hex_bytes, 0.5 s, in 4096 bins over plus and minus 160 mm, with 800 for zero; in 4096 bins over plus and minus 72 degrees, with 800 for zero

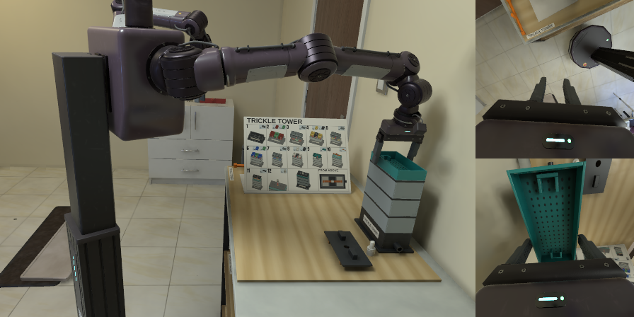R 475 333 985, -1 98 20, -100 0 -7, 94. L -137 250 1384, 0 100 0, -39 0 -92, 34. Base. Camera 584, 2 34 94, 100 -5 0

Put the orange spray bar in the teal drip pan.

7AE85A67E7FB80F80024D93A68A9C37FA835796B11800800800
